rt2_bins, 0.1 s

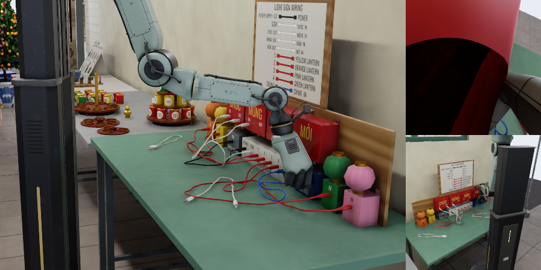R 610 -76 38, 7 45 -89, 33 -85 -41, 0, tips 22 43 129, 25 65 131, 8 54 76, -14 52 67. Base. Camera 314 -1598 546, 1 97 -23, 100 -1 2

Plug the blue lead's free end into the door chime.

0 129 128 128 128 128 128 254 128 128 128 128 128 128 128 128 128 128 128 128 128 128 128
